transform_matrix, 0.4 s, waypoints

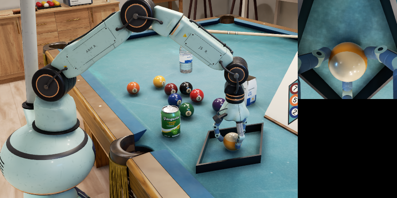R 476 -341 43, 1 0 -100, 26 96 0, 58, tips 0 -37 147, 33 19 146, -32 18 146. Base. Camera -173 -1098 664, 37 83 -42, 90 -43 -6
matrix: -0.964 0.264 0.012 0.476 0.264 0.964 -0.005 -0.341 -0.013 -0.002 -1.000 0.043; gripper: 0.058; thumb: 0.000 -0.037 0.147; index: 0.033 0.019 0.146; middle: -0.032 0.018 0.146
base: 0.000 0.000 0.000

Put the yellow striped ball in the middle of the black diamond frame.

matrix: -0.966 0.257 0.007 0.476 0.257 0.966 -0.006 -0.338 -0.008 -0.004 -1.000 0.075; gripper: 0.079; thumb: 0.000 -0.048 0.147; index: 0.042 0.024 0.147; middle: -0.041 0.024 0.147
